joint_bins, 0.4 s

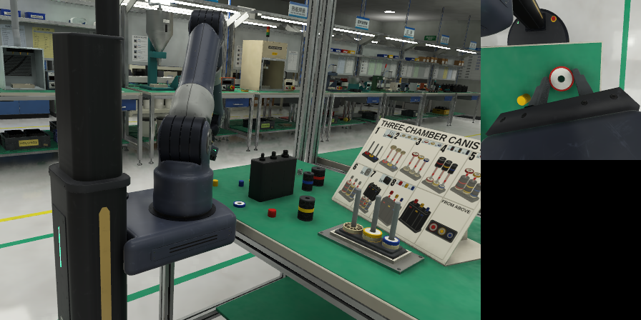R joints -45 47 92 14 65 22, 279 291 17, -43 -11 -90, -25 97 0, 48. Torso joints 464. Base. Camera -428 -757 413, 64 73 -25, 76 -64 7

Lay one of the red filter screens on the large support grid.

131 114 130 125 141 128 99 128 128 128 128
